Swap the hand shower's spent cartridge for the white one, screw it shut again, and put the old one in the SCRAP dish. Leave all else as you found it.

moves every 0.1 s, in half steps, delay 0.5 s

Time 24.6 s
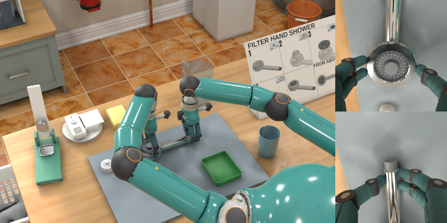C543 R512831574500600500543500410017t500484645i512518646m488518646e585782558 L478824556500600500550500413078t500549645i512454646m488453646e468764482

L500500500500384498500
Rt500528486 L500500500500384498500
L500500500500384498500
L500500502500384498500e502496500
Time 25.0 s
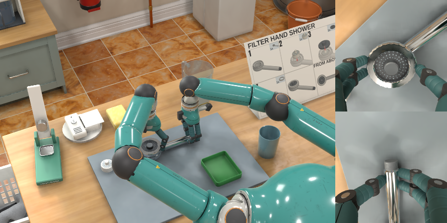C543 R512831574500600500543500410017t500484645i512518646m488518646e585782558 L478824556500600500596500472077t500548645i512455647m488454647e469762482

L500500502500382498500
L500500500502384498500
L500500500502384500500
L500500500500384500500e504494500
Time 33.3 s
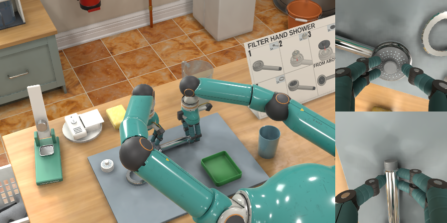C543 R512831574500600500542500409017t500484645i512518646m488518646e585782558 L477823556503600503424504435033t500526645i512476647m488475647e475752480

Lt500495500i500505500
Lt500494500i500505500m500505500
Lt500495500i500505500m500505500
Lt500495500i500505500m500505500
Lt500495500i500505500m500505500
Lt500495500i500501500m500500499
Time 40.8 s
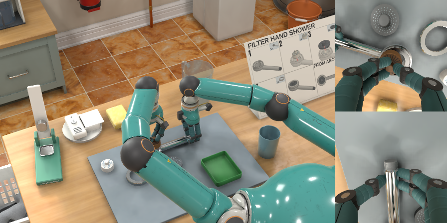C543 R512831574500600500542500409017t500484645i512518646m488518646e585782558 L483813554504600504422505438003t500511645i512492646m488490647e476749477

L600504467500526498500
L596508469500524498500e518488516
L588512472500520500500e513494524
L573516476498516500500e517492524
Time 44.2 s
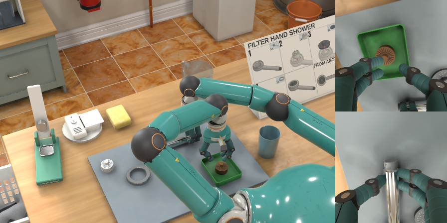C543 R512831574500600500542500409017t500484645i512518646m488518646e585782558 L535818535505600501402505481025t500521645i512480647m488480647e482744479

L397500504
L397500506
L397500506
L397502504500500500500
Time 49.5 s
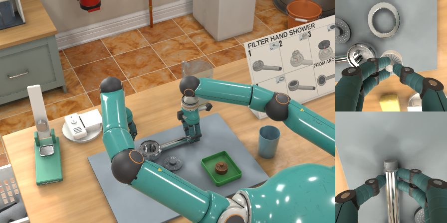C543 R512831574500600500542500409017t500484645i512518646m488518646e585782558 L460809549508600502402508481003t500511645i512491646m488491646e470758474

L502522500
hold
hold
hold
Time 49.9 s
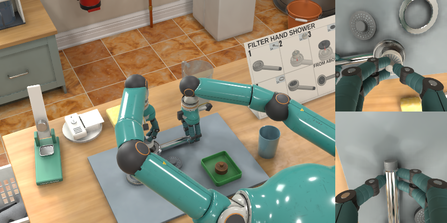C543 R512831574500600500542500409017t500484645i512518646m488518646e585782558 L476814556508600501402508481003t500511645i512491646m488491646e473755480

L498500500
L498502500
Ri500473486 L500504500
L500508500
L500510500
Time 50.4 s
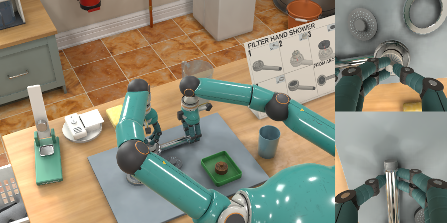C543 R512831574500600500542500409017t500484645i512518646m488518646e585782558 L477818556508600501402509481003t500511645i512491646m488491646e473755480

L500512500
L500510500
L500510500
L500510500
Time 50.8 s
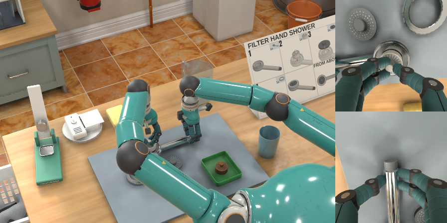C543 R512831574500600500542500409017t500484645i512517646m488518646e585782558 L477818556508600502402509481003t500511645i512491646m488491646e473756480

L500510500
L500510500
L500510500
L500510500
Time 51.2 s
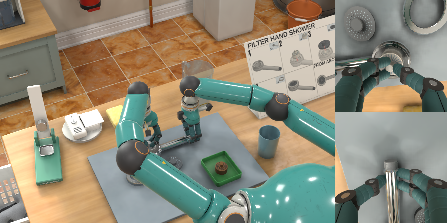C543 R512831574500600500542500409017t500483645i512517645m488517646e585782558 L477821556508600501402509481003t500511645i512491646m488491646e472756481

L500512500
L500510500
hold
hold
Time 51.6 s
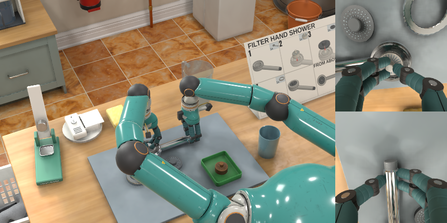C543 R512831574500600500542500409017t500483645i512517645m488517646e585782558 L477823556508600502402509481003t500511645i512491646m488491646e472757481

L500500500500498500500t500495498i500505498m500503499
Lt500498499i500502499m500501499
Lt500501500i500499500m500499500
L500498500500502500500t500502500i500498500m500498500
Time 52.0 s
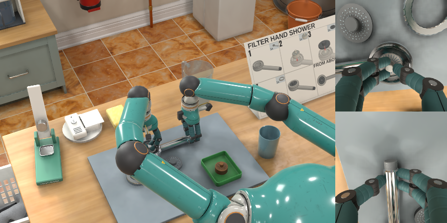C543 R512831574500600500542500409017t500483645i512517645m488518646e585782558 L477825556508600502402509481003t500511645i512491646m488491646e472757481

L500486500t500503500i500496500m500497500
L502472498t500504500i500495500m500496500
L509458495t500512500i500486500m500486500
L522452486500500502500
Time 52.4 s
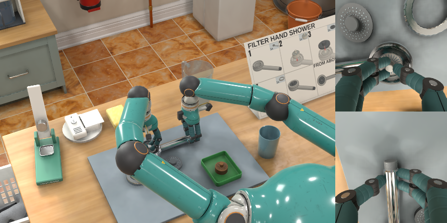C543 R512831574500600500542501409017t500483645i512517645m488518646e585782558 L477825556508600502402509480004t500511645i512491646m488491646e472757481

L545464473
L565482463500500504500t500504500i500496500e493498471
L569496460e493502475
L563504463498500504500e496500481
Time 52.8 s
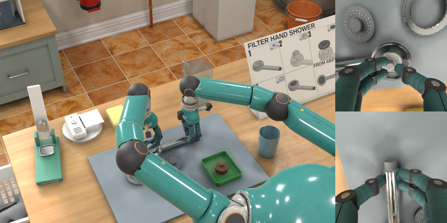C543 R512831574500600500542500409017t500483645i512517645m488517646e585782558 L477821556508600502402509481011t500515645i512486646m488487646e472756481

L550512472
L532516482
L515514492500500500500
L504506498
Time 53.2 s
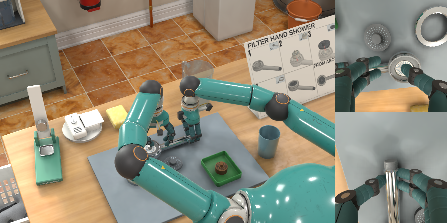C543 R512831574500600500542500409017t500483645i512517645m488517646e585782558 L488815549506600502402506481033t500525645i512475646m488476646e472755475

hold
hold
L500512498
L500524498
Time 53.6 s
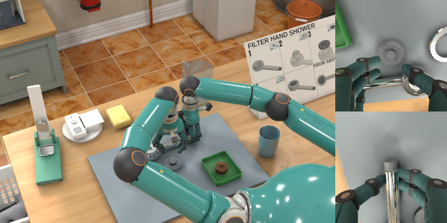C543 R512831574500600500542500409017t500483645i512517645m488517645e585782558 L497817544504600501402504481033t500526645i512475647m488475646e471755473

L498534498
L500540500
L500540500
L500536500
L500526500
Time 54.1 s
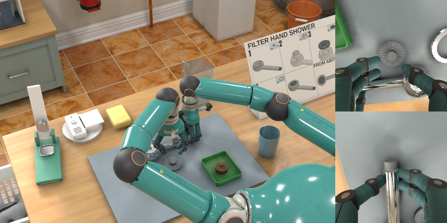C543 R512831574500600500542500409017t500483645i512517645m488517646e585782558 L498818544504600501402504481033t500526645i512475646m488475646e471755472

L500518500
L500510500
hold
Lt500501501
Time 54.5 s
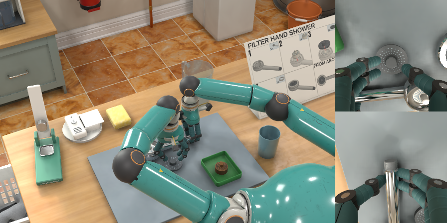C543 R512831574500600500542500409017t500483645i512517645m488517646e585782558 L497827543504600501402504481033t500526645i512475646m488475646e470756473

hold
Lt500497501i500504500m500504500
Lt500496500i500505500
Lt500495500m500505500
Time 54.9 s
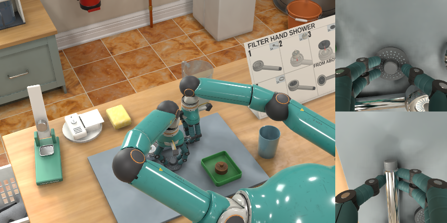C543 R512831574500600500542500409017t500483645i512517645m488517646e585782558 L497831543504600501402504481033t500526645i512475646m488475646e470757474

Lt500495500i500505500m500505500
Lt500495500i500505500m500504500
Lt500495500i500505500m500499500
Lt500495500i500501500m500499500
Lt500495500i500499500
Lt500495500
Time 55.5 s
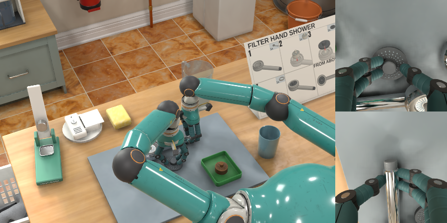C543 R512831574500600500542500409017t500483645i512517645m488517645e585782558 L497831543504600501402504481026t500522645i512480646m488479646e470756474

Lt500498500
Lt500499499i500505499m500503499
Lt500496498i500508497m500507498
L498500500t500494497i500510497m500509498
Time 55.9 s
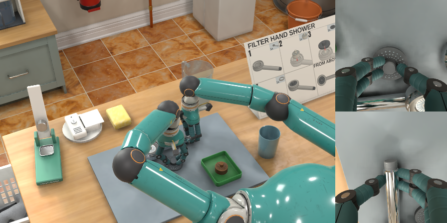C543 R512831574500600500542500409017t500483645i512517645m488517646e585782558 L498831543504600501402504481019t500517645i512482647m488480647e470756474

L498490500t500493497i500508497m500507498
L500478500i500507498
L502460500t500492497
L498448502
L483442510
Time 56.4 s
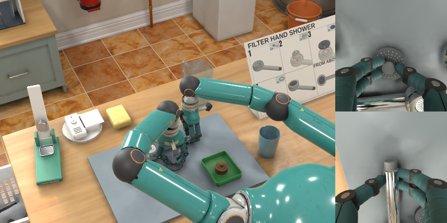C543 R512831574500600500542500409017t500483645i512517645m488517645e585782558 L498831543504600501402504481017t500515645i512481647m488479647e470757474

L465442522
L445462536
L433488542e507500529
L433506540
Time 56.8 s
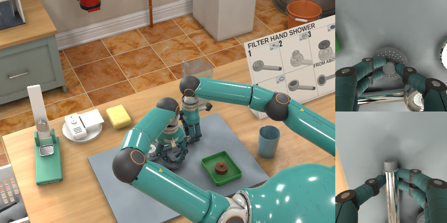C543 R512831574500600500542500409017t500483645i512517645m488517646e585782558 L497826543504600501402504481015t500515645i512484646m488482646e471756473

L446514534
L463518524
L478520514
L489516505
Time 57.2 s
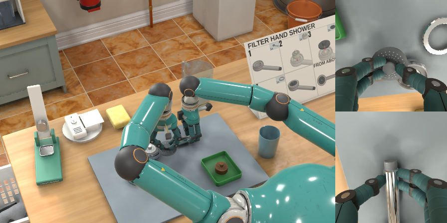C543 R512831574500600500542501409017t500483645i512517645m488517646e585782558 L490815548504600501402505481015t500515645i512484646m488482646e472753474

hold
hold
hold
L500500500
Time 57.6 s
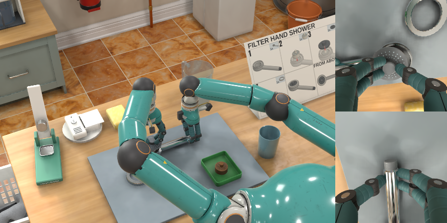C543 R512831574500600500542500409017t500483645i512517645m488517646e585782558 L479817555505600501402505481015t500515645i512484646m488482646e474754480

L496502500
L496504500
L498508500
L500510498
L500510498
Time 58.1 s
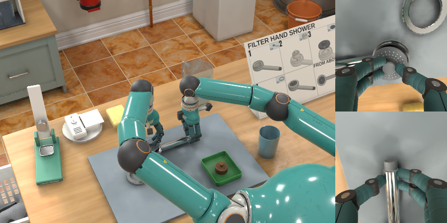C543 R512831574500600500542500409017t500483645i512517645m488517645e585782558 L477819556504600501402504481015t500515645i512484646m488482646e473755481

L500508500
L500508502
L500510500
L500510500
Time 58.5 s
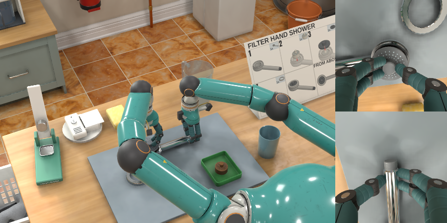C543 R512831574500600500542500409017t500483645i512517645m488517645e585782558 L477820556504600501402504481015t500515645i512484646m488482646e473755481

L500506500
L500502500
hold
hold
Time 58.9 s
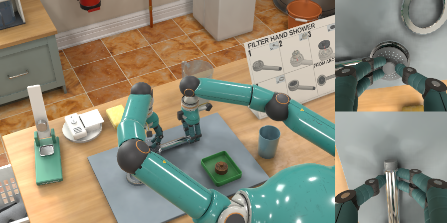C543 R512831574500600500542500409017t500483645i512517645m488517645e585782558 L477822556504600501402504481015t500515645i512484646m488482646e473755481

L500502500500498500500t500496499i500503499m500503499
Lt500501500i500501500m500501500
L500500500t500502500i500498500m500498500
L500498500500502500500t500503500i500497500m500497500
L498486500t500504500i500496500m500496500
L498472498500500500500t500510500i500492500m500492500
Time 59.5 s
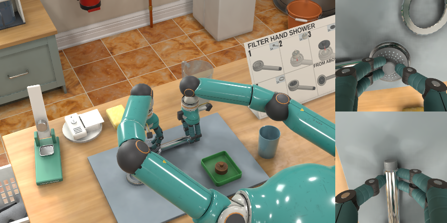C543 R512831574500600500542501409017t500483645i512517645m488517646e585782558 L477823556504600501402504481015t500515645i512484646m488481646e473756481

L496464483500496500500t500517500i500484500m500485500
L488462464500490502500t500524500i500478500m500478500
L481472439500484502500t500527500i500473500m500473500
L475486423498478504500t500525500i500476500m500476500
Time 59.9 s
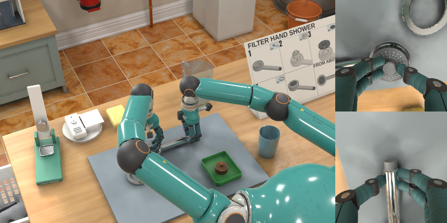C543 R512831574500600501542501409017t500483645i512517645m488517646e585782558 L477823556504600501402504481019t500517645i512482646m488480646e473756481

L475500421498478504500m500485500
L478508427498482504500
L482516446498486502500
L488518464498490502500
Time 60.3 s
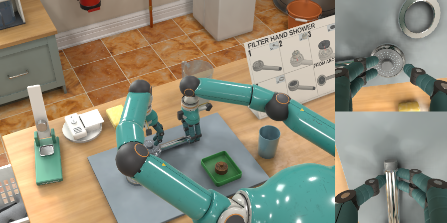C543 R512831574500600500542500409017t500483645i512517645m488517646e585782558 L475816552503600501403503477048t500533645i512468647m488466647e472755476

L494514481i500499500
hold
hold
hold
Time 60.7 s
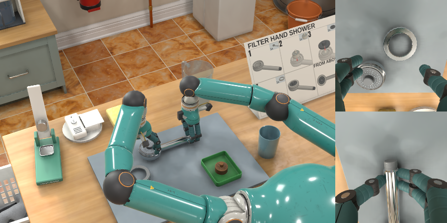C543 R512831574500600500542501409017t500483645i512517645m488517645e585782558 L471815537501600501407501464094t500556645i512446647m488444647e463767461

L498512500
L498526500
L500538500
L500544500
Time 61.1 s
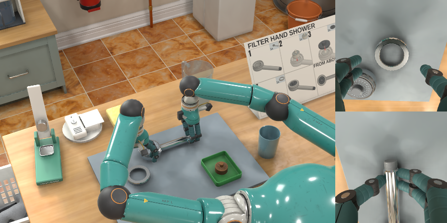C543 R512831574500600500542500409017t500483645i512517645m488517646e585782558 L469818531500600501409500459096t500557645i512444647m488443647e460774457

L498546500
L500540500
L500530500
L500520500
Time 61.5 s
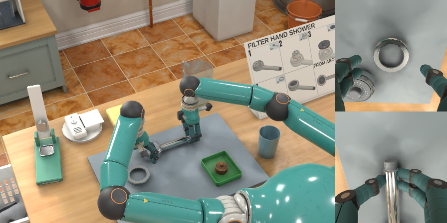C543 R512831574500600500542500409017t500483645i512517645m488517645e585782558 L469820530500600500409500459097t500557645i512444647m488443647e460775457

L500510500
hold
hold
Lt500495501i500504500m500503500
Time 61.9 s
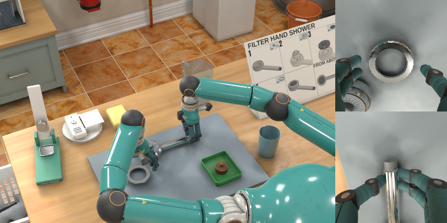C543 R512831574500600500542500409017t500483645i512517645m488517645e585782558 L469830531500600500409500459097t500558645i512444647m488443647e459778457

Lt500494501m500504500
Lt500495500i500504500
Li500504500m500504500
Li500505500m500504500
Lt500499500m500504500
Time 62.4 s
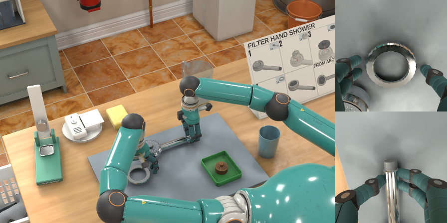C543 R512831574500600500542500409017t500483645i512517645m488517645e585782558 L469832530500600500409500459097t500558645i512444647m488443647e459778456

Lt500498500i500505500m500504500
Lt500497500i500505500m500504500
Lt500497500i500505500m500504500
Lt500501500i500499500m500504500
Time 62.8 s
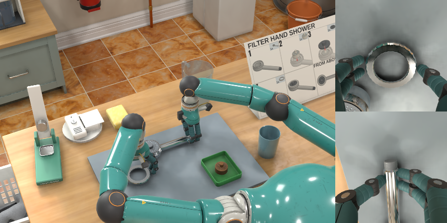C543 R512831574500600500542500409017t500483645i512517645m488517645e585782558 L469832530500600500409500459086t500552646i512449647m488448647e459778456

Rt500530484i500474487 Li500499500m500504500
Lm500500499
Lt500492500i500505500m500503500
Lt500485500i500511500m500508500
L500498500t500480499i500514499m500513499
L500488500t500483499i500514499m500514499
L500472500t500482499i500515499m500515499
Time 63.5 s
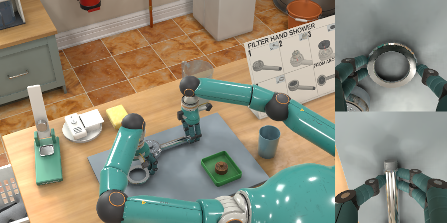C543 R512831574500600500542500409017t500483645i512517645m488517646e585782558 L469832530500600500409500459081t500552646i512453647m488454647e459778456

L500452500t500482498i500515499
L504438504500496500500
L511434529500476500500
L520442555500450500500e536410551
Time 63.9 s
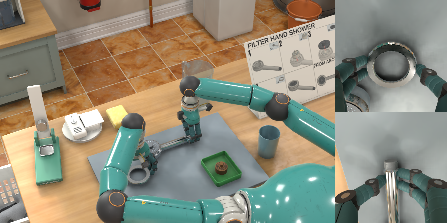C543 R512831574500600500542500409017t500484645i512517645m488517646e585782558 L469832530500600500409500459077t500548646i512454647m488455647e459778456

L529464576500430500500e548408570
L532492586500420498500e555420581
L528508584500424498500e551442580
L524520571500438498500
